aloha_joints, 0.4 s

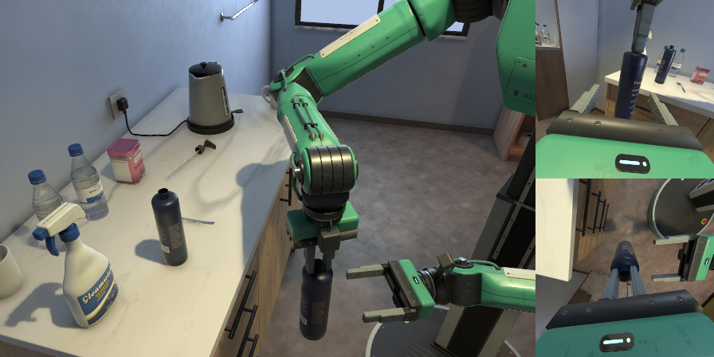R joints 41 42 -54 105 57 -98 -7, 535 -234 310, -2 0 -100, -84 55 1, 22. L joints 14 9 -72 81 -96 -32 -65, 477 -169 227, 78 -63 1, -63 -78 0, 90. Torso joints 918. Camera 951 36 850, -59 -56 -58, -69 73 0
[0.242, 0.149, -1.254, 1.411, -1.675, -0.551, -1.137, 0.82, 0.724, 0.726, -0.951, 1.829, 0.996, -1.709, -0.119, 0.20, 0.918]

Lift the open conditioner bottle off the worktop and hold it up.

[0.242, 0.149, -1.255, 1.411, -1.675, -0.552, -1.136, 0.82, 0.725, 0.719, -0.953, 1.829, 0.992, -1.705, -0.122, 0.15, 0.918]
